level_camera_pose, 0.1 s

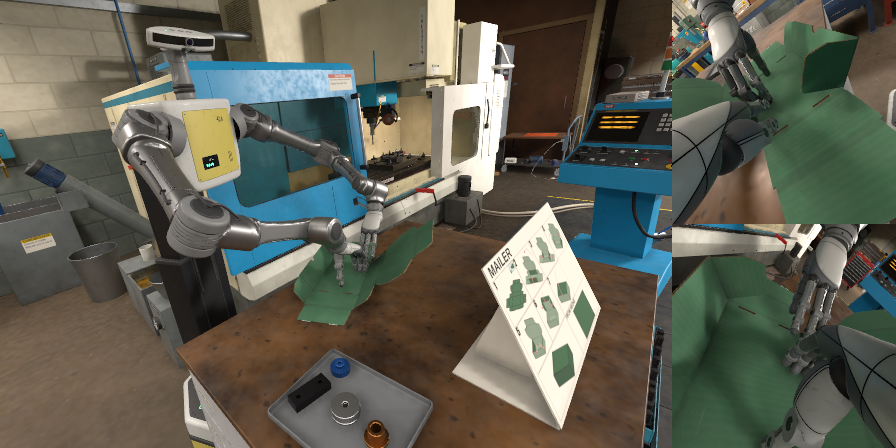R -5 536 912, 1 100 0, 60 -1 80, 85, tips 11 2 134, 25 104 135, 7 101 135, -11 105 131. L 79 543 1100, 0 100 0, 30 0 95, 40, tips 30 -104 101, 29 -155 105, 4 -165 110, -19 -157 106. Base. Camera 1404, -3 36 93, 100 9 0
R499634478501600500560499580085t500500500i500500500m500500500r500500500 L520636525500600500530500595040t500500500i500500500m500500500r500500500 B500500500

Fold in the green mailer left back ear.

R498636477500600500560500580088t499498500i500499500m500502501 L519631535499600500530500596039r500502502
